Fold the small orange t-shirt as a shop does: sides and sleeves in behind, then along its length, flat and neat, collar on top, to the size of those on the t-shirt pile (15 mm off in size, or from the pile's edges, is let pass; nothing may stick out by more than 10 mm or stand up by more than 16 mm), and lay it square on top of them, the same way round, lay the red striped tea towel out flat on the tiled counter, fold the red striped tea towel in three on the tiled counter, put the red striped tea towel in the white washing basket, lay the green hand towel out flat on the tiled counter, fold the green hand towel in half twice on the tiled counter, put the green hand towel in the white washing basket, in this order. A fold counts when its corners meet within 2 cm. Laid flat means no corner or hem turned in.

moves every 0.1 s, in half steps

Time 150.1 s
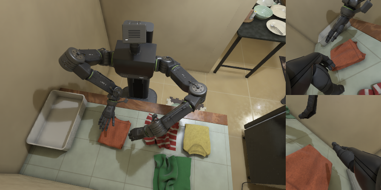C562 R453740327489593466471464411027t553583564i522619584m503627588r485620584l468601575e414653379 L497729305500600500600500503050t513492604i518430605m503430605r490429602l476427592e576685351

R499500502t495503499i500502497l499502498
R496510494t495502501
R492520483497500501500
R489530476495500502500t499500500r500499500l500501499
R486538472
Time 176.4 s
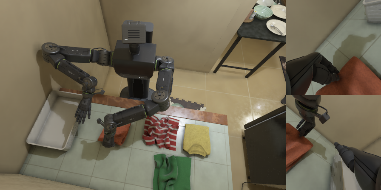C562 R420731338494598481470481407025t547587562i523620582m504629586r485621582l467603572e368678411 L452747298504599514529486595000t513467605i519456606m503457606r489462603l476460591e528691343

L505466509497500501500
L503470508497500501500e502478505
L504474506
L504482506
hold
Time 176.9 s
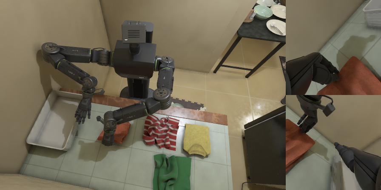C562 R420731338494598481470481407025t547587562i523620582m504629586r485621582l467603572e368678411 L453741299504599512529487595000t513467605i519456606m503457606r489462603l476460591e529687343

hold
hold
L504484506497502501500
L504468511
L506454516496502500500
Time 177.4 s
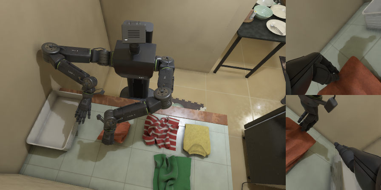C562 R420731338494598482470481407025t547587562i523620582m504629586r485621582l467603572e368678411 L453739299503599511530488595000t513467605i519456606m503457606r489462603l476460591e530685344

L508448521496502500500
L509444524496502500500
L511440526495502502500
L513438532e520462513
L515436537495500502500e520448519
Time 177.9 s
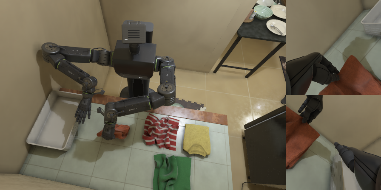C562 R420731338494598481470481407025t547587562i523620582m504629586r485621582l467603572e368678411 L455726305503600507531492595000t513466605i519456606m503457606r489462603l476460591e534679346

L515436541495500502500e519440526
L517436542495500502500e521444527
L517436542495500502500e519452526
L516438539495500502500e518452529
L515438535e514450532
